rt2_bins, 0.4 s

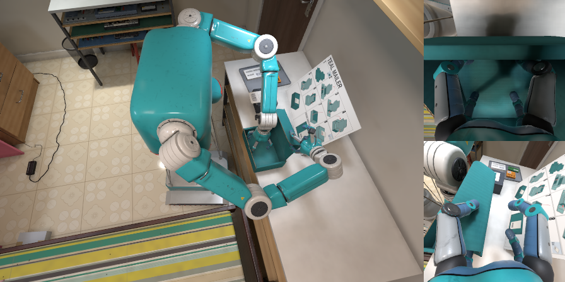R 495 -99 205, -19 85 -50, 88 -8 -48, 68, tips 0 -42 123, 39 0 123, 0 39 123, -52 0 123. L 364 -36 15, 0 0 -100, 55 84 -1, 93, tips 0 53 123, 52 0 123, 0 -53 123, -53 0 123. Base. Camera 135 -542 1014, -1 46 -89, 100 0 -1

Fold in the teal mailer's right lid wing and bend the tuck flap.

0 116 122 125 161 84 147 81 128 126 128 133 128 128 128 132 128 128 128 127 128 128 128 128 128 128 66 128 128 128 128 128 128 128 128 128 128 128 128 128 128 128
